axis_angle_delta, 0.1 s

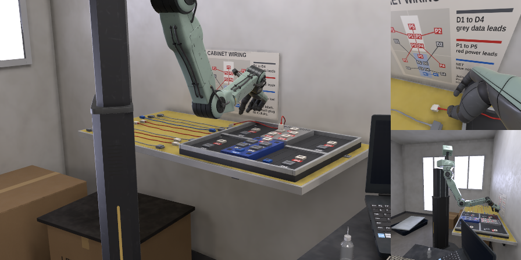R 452 566 88, -34 44 -83, 80 60 0, 15, tips 20 32 149, 20 81 150, 8 52 90, -14 48 80. Base. Camera -87 -1481 531, 15 96 -24, 99 -16 -2

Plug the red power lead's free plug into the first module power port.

position: -1.2 1.5 -1.3; rotation: -0.82 -0.57 -0.06 3.3; gripper: 1.5; thumb: 0.0 0.0 0.0; index: 0.0 0.0 0.0; middle: 0.0 0.0 0.0; ring: 0.0 0.0 0.0
base: 0.0 0.0 0.0
